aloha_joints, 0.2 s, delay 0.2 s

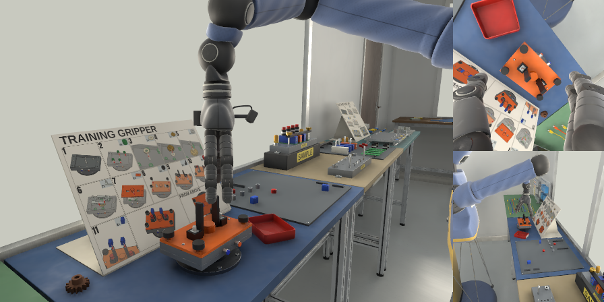R joints 114 10 -103 114 -67 19 66, 579 149 152, -5 8 -100, -64 76 9, 152, tips 0 -93 176, 15 90 178, -15 90 179. Torso joints 663. Base. Camera 185 646 342, 59 -79 -19, -80 -60 -1
[1.987, 0.173, -1.806, 1.987, -1.167, 0.338, 1.148, 1.00, 0.000, -0.093, 0.176, 0.015, 0.090, 0.178, -0.015, 0.090, 0.179, 0.663, 0.000, 0.000, 0.000]

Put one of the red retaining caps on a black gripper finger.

[2.000, 0.179, -1.794, 1.987, -1.177, 0.357, 1.146, 0.88, 0.000, -0.078, 0.176, 0.015, 0.076, 0.178, -0.015, 0.077, 0.178, 0.663, 0.000, 0.000, 0.000]
